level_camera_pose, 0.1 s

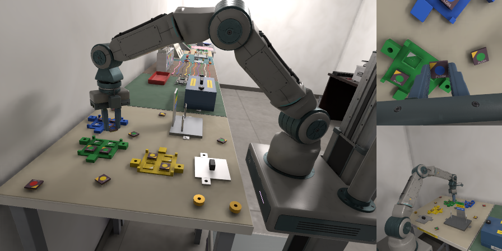R -222 336 654, 0 100 0, 78 0 63, 27. Camera 393, 4 43 90, 100 -10 0
R444584413500600500578500563027

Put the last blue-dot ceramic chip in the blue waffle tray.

R434585424500600500596500529022
